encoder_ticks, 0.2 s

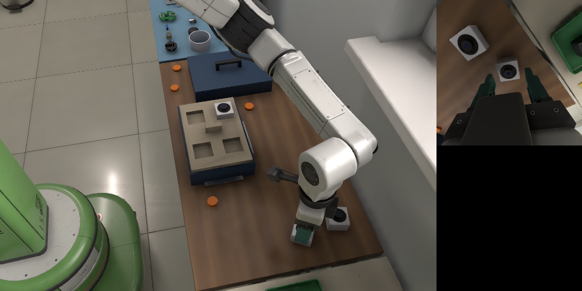R joints -3 48 89 73 -49 -80 -40, 665 -337 61, 0 0 -100, -55 -83 0, 60. Torso joints 597. Base. Camera 404 -672 832, 13 61 -78, 97 -24 -2
2012,2593,3060,2876,1490,1143,1595,60,597,0,0,2048

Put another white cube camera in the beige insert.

2016,2586,3059,2857,1495,1157,1605,60,597,0,0,2048
